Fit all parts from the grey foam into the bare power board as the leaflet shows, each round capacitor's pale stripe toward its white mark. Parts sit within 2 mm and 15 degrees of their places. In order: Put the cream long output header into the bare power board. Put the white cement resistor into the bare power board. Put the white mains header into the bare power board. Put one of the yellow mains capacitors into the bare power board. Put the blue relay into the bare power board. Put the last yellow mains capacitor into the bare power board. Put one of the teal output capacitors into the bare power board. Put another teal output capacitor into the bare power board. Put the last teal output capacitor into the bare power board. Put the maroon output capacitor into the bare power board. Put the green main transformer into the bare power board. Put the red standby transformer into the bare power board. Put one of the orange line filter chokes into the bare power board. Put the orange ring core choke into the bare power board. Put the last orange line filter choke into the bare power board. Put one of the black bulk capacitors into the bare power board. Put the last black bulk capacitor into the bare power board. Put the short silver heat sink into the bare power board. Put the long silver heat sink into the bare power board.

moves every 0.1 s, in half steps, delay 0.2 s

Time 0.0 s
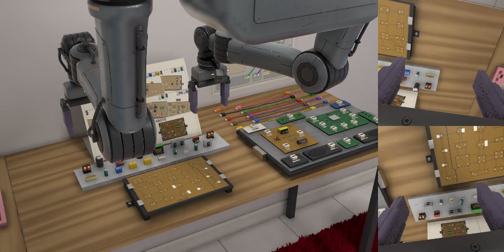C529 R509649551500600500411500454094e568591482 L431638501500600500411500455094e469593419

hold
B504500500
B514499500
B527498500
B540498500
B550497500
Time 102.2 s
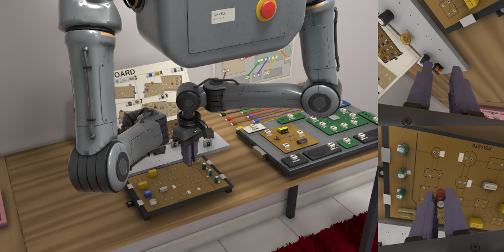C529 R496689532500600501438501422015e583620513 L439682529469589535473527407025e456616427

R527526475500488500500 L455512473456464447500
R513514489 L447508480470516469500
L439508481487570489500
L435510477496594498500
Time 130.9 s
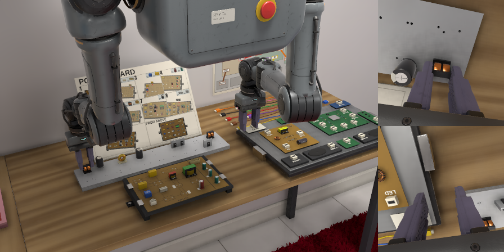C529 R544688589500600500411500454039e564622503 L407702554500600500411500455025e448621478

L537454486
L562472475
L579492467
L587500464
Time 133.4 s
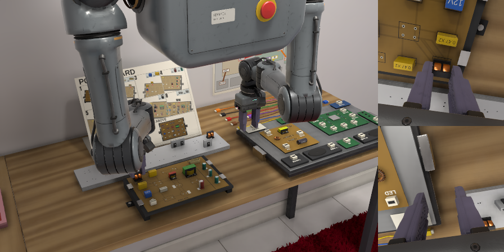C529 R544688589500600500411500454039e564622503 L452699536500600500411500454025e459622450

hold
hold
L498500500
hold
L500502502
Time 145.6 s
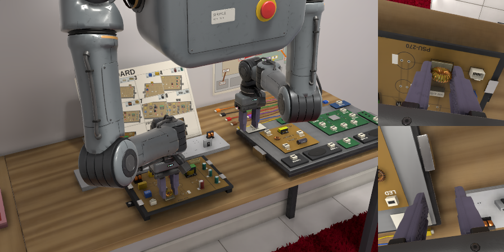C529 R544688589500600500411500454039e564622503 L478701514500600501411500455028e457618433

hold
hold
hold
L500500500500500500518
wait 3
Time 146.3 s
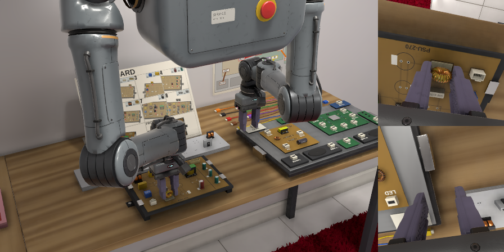C529 R544688589500600500411500454039e564622503 L478702514500600501411500455028e457618433

hold
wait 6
L500496500
R491504505 L500488500
R472510515 L500476500
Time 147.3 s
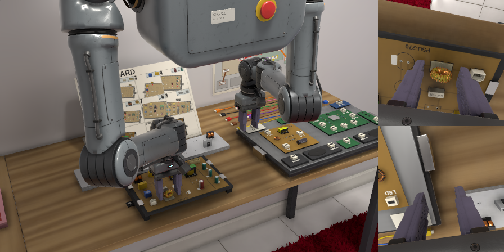C529 R544688589500600500411500454039e564622503 L478702514500600501411500455046e457618433

R449516528 L492458503
R430520540 L480438502
R422524543 L454444503
R420526543 L422472503
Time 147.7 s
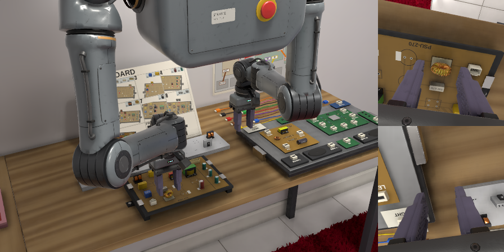C529 R538690593500600500411500454039e565623509 L478696514500600501411500455046e452619433

R426524538 L403492501
R432522538e477494569 L398500501
R441518533 L394500502
R458512525 L396500503
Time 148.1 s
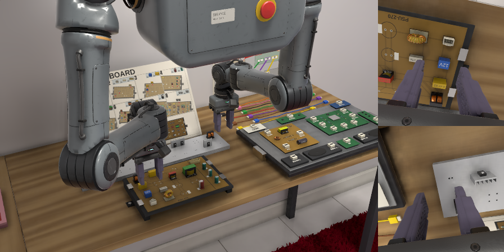C529 R519697603500600500411500454039e560622528 L460688514500600501411501455046e453617428

R475508511 L396500501
R490502503 L395500500
R498500502 L398500501498498502500
L398500503
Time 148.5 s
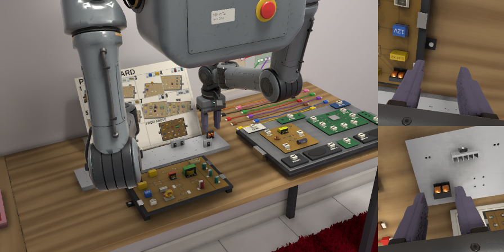C529 R512699607500600500411500454039e557621534 L439688515501600501411501455046e462617431

L396498503
L402498503
L418500501
L442500500
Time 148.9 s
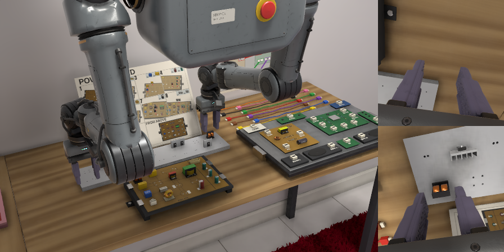C529 R511699608500600500411500454039e557621534 L413688516500600500411500454046e464621445

L466498500
hold
L498500500
hold
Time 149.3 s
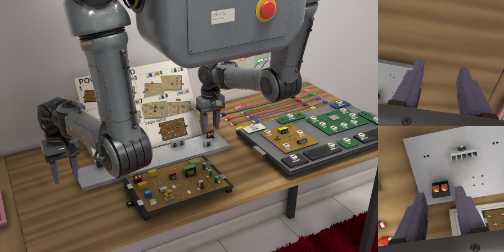C529 R511699608500600500411500454039e557621534 L402688516500600500411500454046e462622449

hold
R500520500
R500538498
R500534498
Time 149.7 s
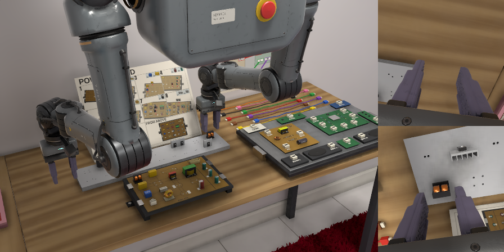C529 R511699608500600500411500454039e557621534 L402688516500600500411500454046e461622449

R500522500
R500512500
hold
R500500500
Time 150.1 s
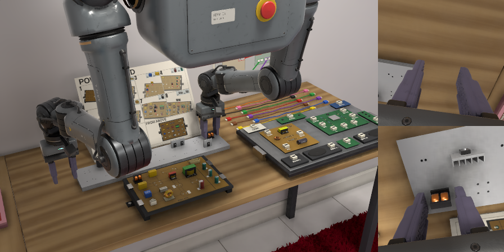C529 R511706608500600500411500454039e557621537 L402688516500600500411500454046e461622449

R500500500500500500461
hold
hold
hold
hold
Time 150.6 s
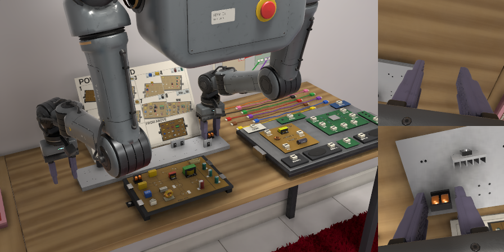C529 R511707608500600500411500454031e557621537 L402688516500600500411500454046e461622449

hold
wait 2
R500486502
R498470498
R490454481
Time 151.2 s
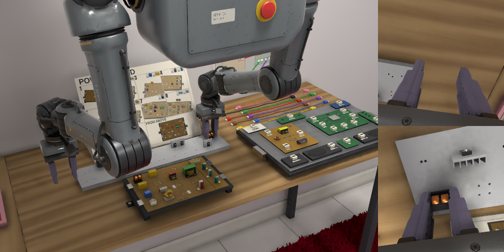C529 R511707608500600500411500454025e557621537 L402688516500600500411500454046e461622449

R479446460
R465458435
R455478418
R450492411
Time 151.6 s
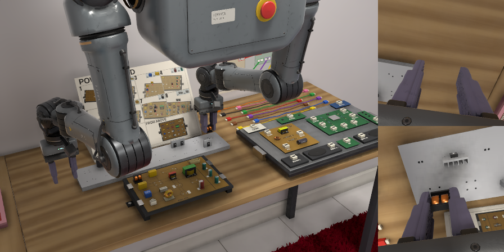C529 R509697603500600500411500454025e558622530 L402688516500600500411500454046e461622449

R450498411
R450500411
R450500411
R450500411
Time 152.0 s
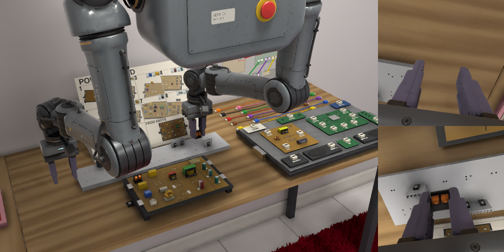C529 R497694582500600500411500454025e561623520 L402688516500600500411500454046e461622449

R452500411
R452500411
R450500411
R448500411
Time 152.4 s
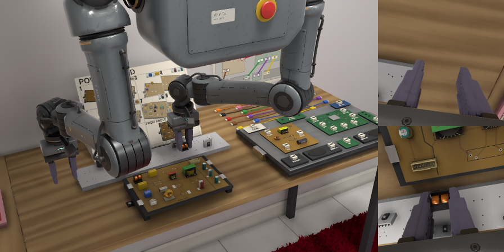C529 R486694563500600500411500454025e562623517 L402688516500600500411500454046e461622449

R450500413
R452502415
R457506422
R470514447
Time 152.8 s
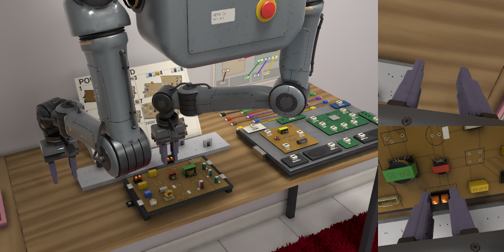C529 R474694543500600500411500454025e559623517 L402688516500600500411500454046e461622449

R485520472
R495514489 L500500502
R498504496
hold
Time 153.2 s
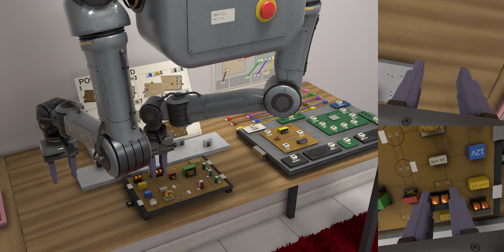C529 R469697533500600500411500454025e556623517 L402688516500600500411500454046e461622449

hold
R500510500
R498518500
R498516500
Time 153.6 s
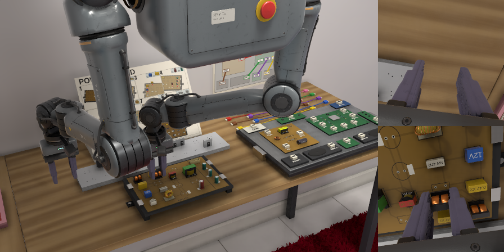C529 R468698533500600500411500454025e556623517 L402688516500600500411500454046e461622449

R500510500
R500506500
R500506500
hold
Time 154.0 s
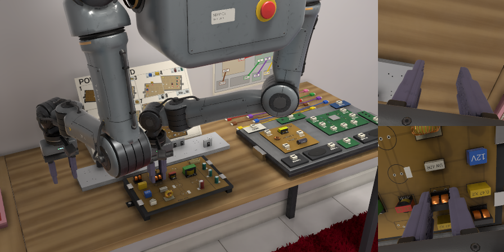C529 R468701533500600500411500454025e554623517 L402688516500600500411500454046e461622449

R500502500
R500502500
R500502498
R498500498
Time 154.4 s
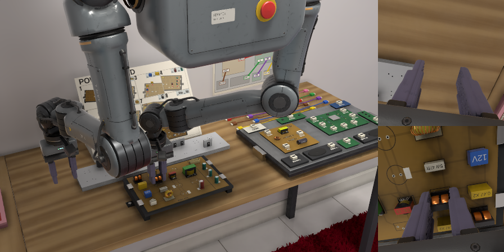C529 R468702533500600500411500454025e554623517 L402688516500600500411500454046e461622449

R498500500
R500500502
hold
R500502500
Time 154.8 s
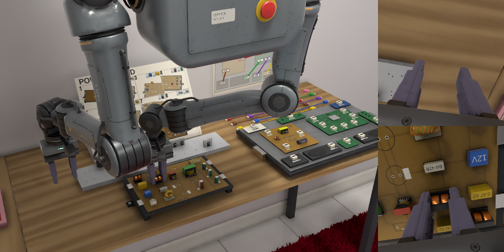C529 R468702533500600500411500454025e554623517 L402688516500600500411500454046e461622449

R500504498
R500504498
R500504500
hold
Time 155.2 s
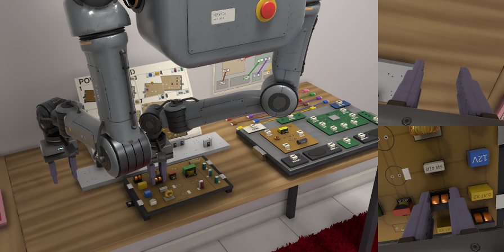C529 R468703532500600500411500454025e554623517 L402688516500600500411500454046e461622449

hold
R500502500500500500517
hold
hold
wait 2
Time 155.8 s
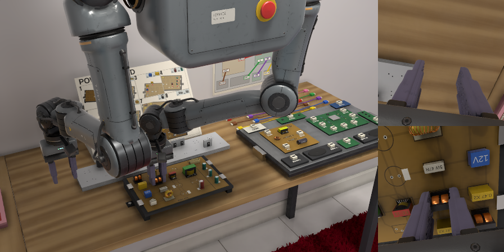C529 R468703533500600500411500454025e554623517 L402688516500600500411500454046e461622449

R500500500
hold
hold
hold
hold
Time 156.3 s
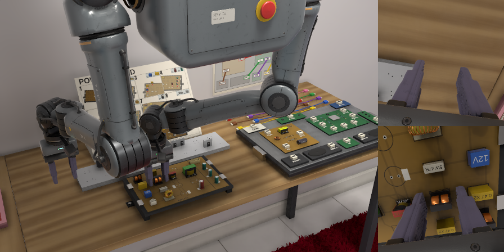C529 R468703533500600500411500454042e554623517 L402688516500600500411500454046e461622449

hold
R500498500
R500492500 L502500504500500500491
R500482500 L509506529
R502470504 L518512556500498500500
R518454516 L525514582500494500500
R537444528 L531516597500492500500
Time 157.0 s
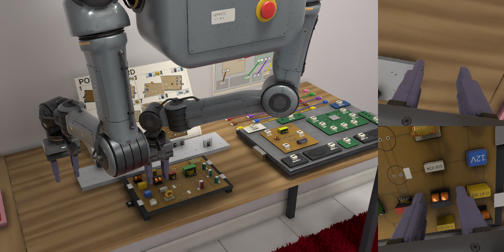C529 R468699533500600500411500454042e555623517 L404690523500600500412500453042e459622452

R561462546 L534518605500492500500
R579484562 L534520603502494500500
R590496567 L533518599502494500500
R590498567 L532516593500494502500
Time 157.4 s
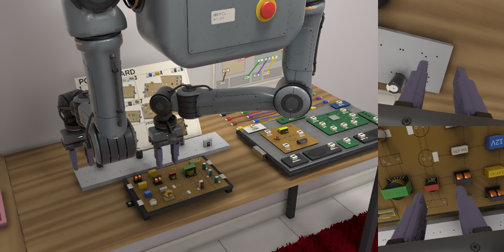C529 R481691542500600500411500454042e566623515 L411694545499600500414499448037e452623466

R588496567 L524512574500496502500
R586496567 L515508549
R586498565 L508504521
R586498565
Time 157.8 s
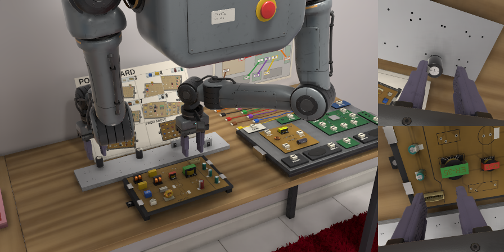C529 R501690557499600500411499454042e575621507 L417697561499600500416499446037e450621480

R586496565
R586496567 L500500500
R586496567
R586496567
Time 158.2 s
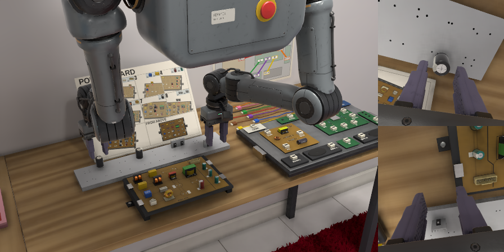C529 R520689571499600500411499454042e573621500 L417697561499600500416499446037e450620481

R583496563
R579496560
R562498548
R540498532
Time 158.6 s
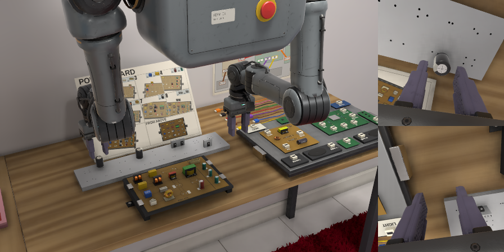C529 R539689585499600500411499454042e566621500 L417697561499600500416499446037e450620481

R520498516
hold
hold
hold
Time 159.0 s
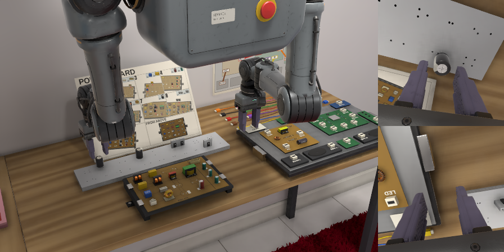C529 R544688589500600500411499454042e564622503 L417697561499600500416499446037e450620481

L498520500500498498500
L498538498
L500534500
L500522500
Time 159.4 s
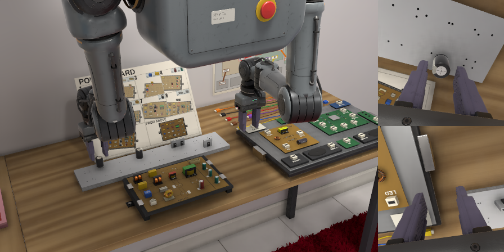C529 R544688589500600500411500454042e564622503 L417701561500600500416500445037e451620483

L500512500
hold
hold
L500500498500500498463
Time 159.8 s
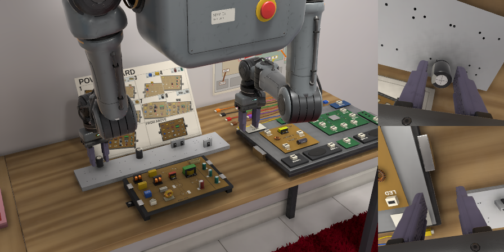C529 R544688589500600500411500454042e564622503 L417704561500600500416500445037e451620484

hold
L500500500
hold
hold
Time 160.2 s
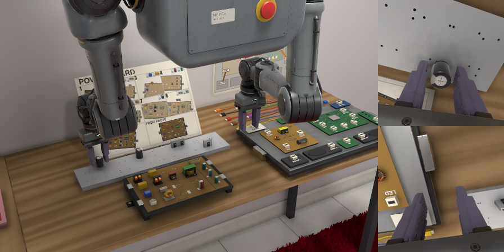C529 R544688589500600500411500454042e564622503 L417704561500600500416500445037e451620484

hold
hold
hold
L500486500
L502470500
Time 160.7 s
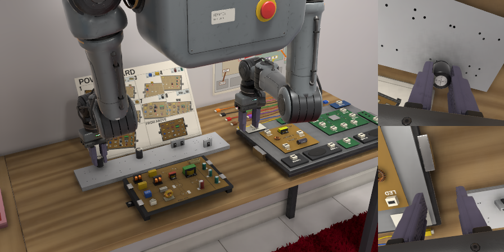C529 R544688589500600500411500454042e564622503 L417704561500600500416500445023e451620484

L515454490500500502500
L534446480
L561458465500502500500
L578476457500504498500
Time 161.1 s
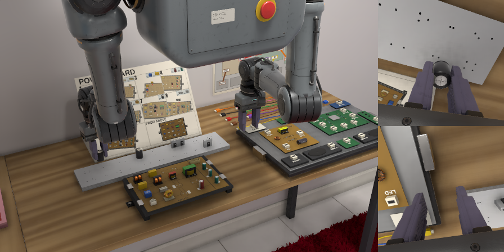C529 R544688590500600500411500454042e564622503 L419696560499600500416500445023e451621480

L587492452
L587498452498504500500
L585500452
L585500452500504498500
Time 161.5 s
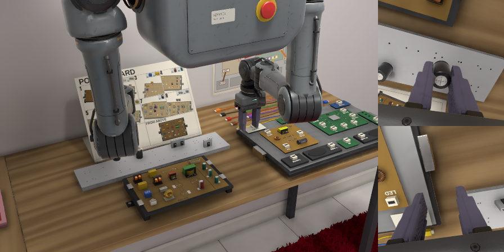C529 R544688589500600500411500454042e564622503 L439691549499600500415500447023e455623463

L587502452500504498500
L587502452500504500500
L585500452500504500500e496496466
L585500452500504498500
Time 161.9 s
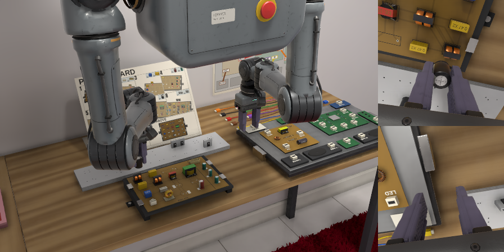C529 R545688589500600500411500454042e564622503 L458692538500600500413500450023e454623452

L587500452498504498500
L585500452498504500500
L580500455500504500500
L574500460
